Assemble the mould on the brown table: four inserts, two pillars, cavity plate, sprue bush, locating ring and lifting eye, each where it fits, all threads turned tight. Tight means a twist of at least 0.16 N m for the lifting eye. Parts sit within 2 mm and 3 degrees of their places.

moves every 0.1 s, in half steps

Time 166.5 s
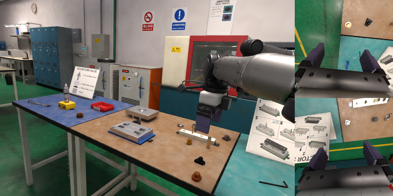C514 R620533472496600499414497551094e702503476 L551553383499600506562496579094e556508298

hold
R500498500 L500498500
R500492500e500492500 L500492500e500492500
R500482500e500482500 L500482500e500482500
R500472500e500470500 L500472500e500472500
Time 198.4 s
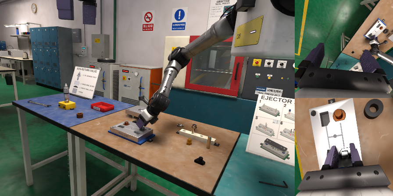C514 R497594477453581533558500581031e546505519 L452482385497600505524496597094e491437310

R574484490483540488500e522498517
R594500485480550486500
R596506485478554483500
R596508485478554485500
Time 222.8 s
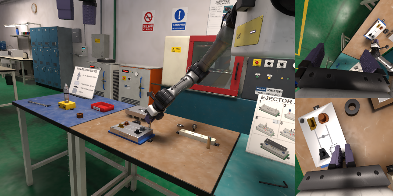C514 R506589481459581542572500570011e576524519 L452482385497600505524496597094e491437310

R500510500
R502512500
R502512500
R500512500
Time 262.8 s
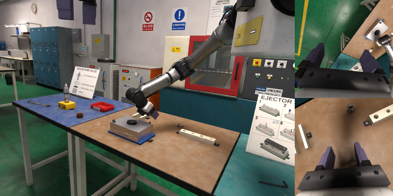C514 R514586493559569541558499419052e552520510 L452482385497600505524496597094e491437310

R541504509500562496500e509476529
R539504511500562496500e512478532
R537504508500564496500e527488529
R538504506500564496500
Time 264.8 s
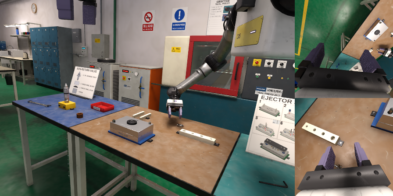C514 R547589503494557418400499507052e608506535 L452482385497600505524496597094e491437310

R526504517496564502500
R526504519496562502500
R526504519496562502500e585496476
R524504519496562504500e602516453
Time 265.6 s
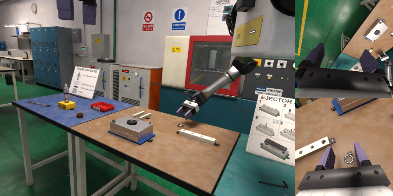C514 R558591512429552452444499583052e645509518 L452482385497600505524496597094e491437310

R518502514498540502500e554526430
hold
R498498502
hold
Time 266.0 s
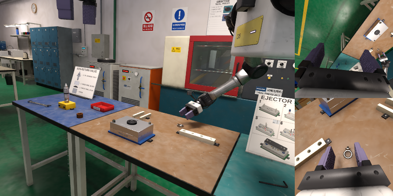C514 R560591515421551465459499591052e652512509 L451482385497600505524496597094e491437310

R500502498500500500500
hold
R502506502500506500500
R509518507498520502500
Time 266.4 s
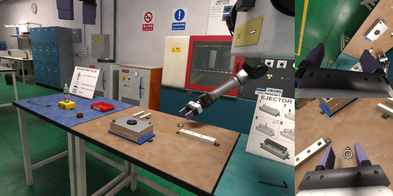C514 R560592515421551466461499592052e652512508 L451482385497600505524496597094e491437310

R513522508498526502500
R510514503
R504504504500506500500
hold
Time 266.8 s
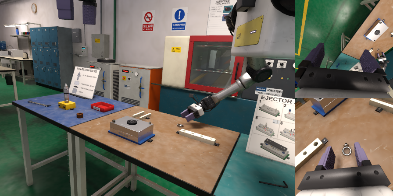C514 R562595516417550476472500596052e655516502 L452482385497600505524496597094e491437310

R500500500
R494508497
R484524496
R478534495
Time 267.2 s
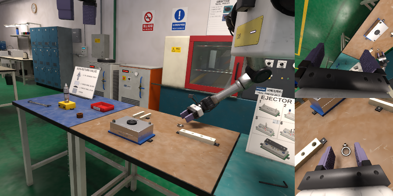C514 R561597516417550476472500596052e653518502 L452482385497600505524496597094e491437310

R479536493
R482532496
R484528498
R486522498
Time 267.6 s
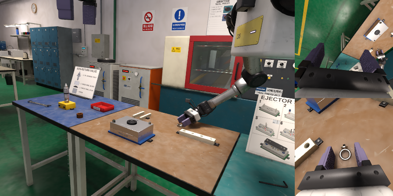C514 R557604515417550476472500596052e648524500 L452482385497600505524496597094e491437310

hold
hold
hold
hold
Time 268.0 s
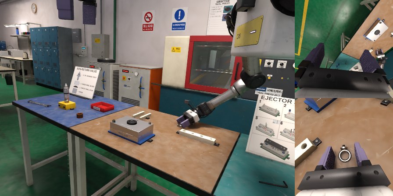C514 R556605515417550476472500596052e647525500 L452482385497600505524496597094e491437310

R500500500500500500460
R500500500500500500460
R500500500500500500460
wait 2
R500500500500500500460
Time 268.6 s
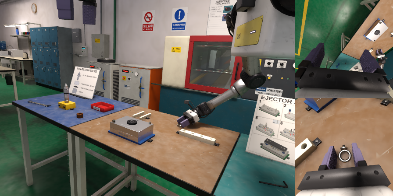C514 R556605515417550476472500596036e647525500 L452482385497600505524496597094e491437310

R500500500500500500464
hold
hold
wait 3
R500482500
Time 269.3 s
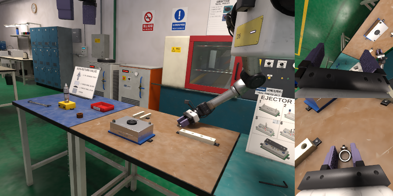C514 R556605514417550476472500596035e647525500 L452482385497600505524496597094e491437310

R500460500
R496438500502494496500
R491432495507486493500
R476444485512470485500e471414607
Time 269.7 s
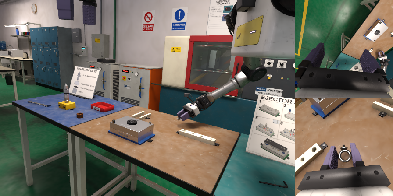C514 R555593514421554472466498594035e650515507 L452482385497600505524496597094e491437310

R465462476515456476500e424404636
R459480475519450472500e383406639
R461492475522448470500e364418617
R466498478521450472500e372438582
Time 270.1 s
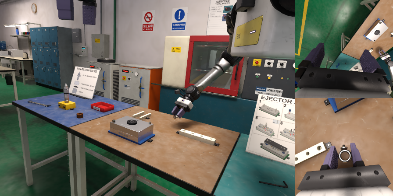C514 R547589508446572457435496576035e630497533 L452482385497600505524496597094e491437310

R468498482523452474500e398464549
R468498484527452477500e429496520
R466500482529450479500
R462500483532450482500
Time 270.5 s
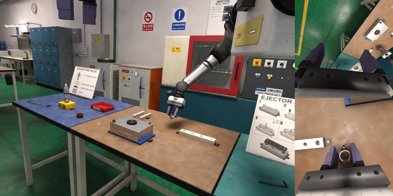C514 R540589504474587458412496548035e613495539 L452482385497600505524496597094e491437310

R459498485534450484500
R459498485536450488500
R457498485535450492500
R457498485535450494500
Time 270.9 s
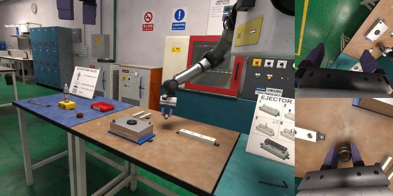C514 R531589501493597476401496513035e603503537 L452482385497600505524496597094e491437310

R455496487535450496500
R455496487536450500500
R455494485536450504500
R455494485535450508500
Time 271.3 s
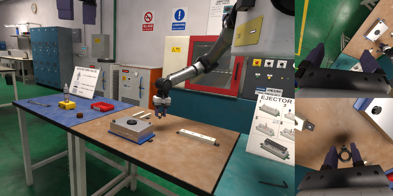C514 R522588498497600499403496476035e593510532 L452482385497600505524496597094e491437310

R453494485533450512500
R451496484533450514500
R449494484532450516500
R450494482530450520500
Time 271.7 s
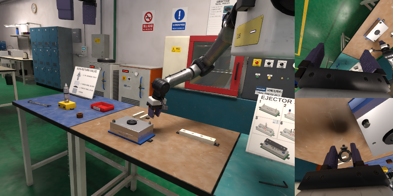C514 R512587495483597519418497443035e586515529 L452482385497600505524496597094e491437310

R448492482527450523500
R450492482525450525500
R448492480523450527500e484502496
R448492480521450529500
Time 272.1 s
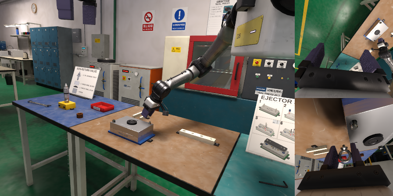C514 R501585491458587525444497417035e582517527 L452482385497600505524496597094e491437310

R448492480521452529500
R460502481517460524500
R473512487512472518500
R487512494505484509500
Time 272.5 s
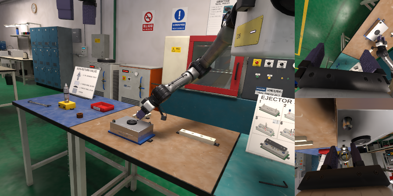C514 R494586488439577521467500405035e581518525 L452482385497600505524496597094e491437310

R496504498502494502500
R500500500
hold
hold
R500504500
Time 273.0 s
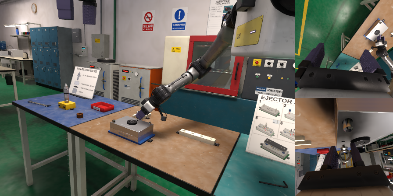C514 R493587488439576520469500405035e581518525 L452482385497600505524496597094e491437310

R500508500
R500512498
R502512498
R502512500
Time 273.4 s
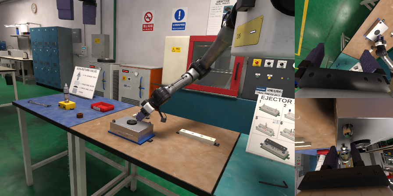C514 R493589488439576520469500405035e581520524 L452482385497600505524496597094e491437310

R500510502
R500506500
hold
hold
R500500498500500500500
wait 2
